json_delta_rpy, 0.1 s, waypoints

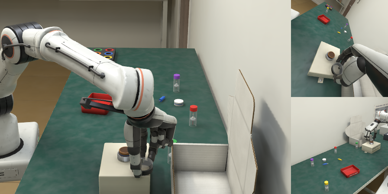R 493 -418 893, 0 0 -100, 47 88 0, 51, tips 21 28 177, 34 101 178, 8 101 178, -14 60 79, -31 60 72. Camera 338 -1325 1472, 16 90 -40, 99 -17 1

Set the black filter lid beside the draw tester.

{"arm": {"position": {"x": 0.4, "y": -0.4, "z": 4.3}, "rotation": {"roll": 0.2, "pitch": 0.0, "yaw": -0.1}, "grip": 0.40, "thumb": {"thumb_x": 0.0, "thumb_y": -2.2, "thumb_z": 0.0}, "index": {"index_x": -0.1, "index_y": 2.3, "index_z": 0.0}, "middle": {"middle_x": 0.0, "middle_y": 2.7, "middle_z": 0.0}, "ring": {"ring_x": 0.3, "ring_y": 0.1, "ring_z": 0.1}, "little": {"little_x": 0.7, "little_y": -0.1, "little_z": -0.1}}}
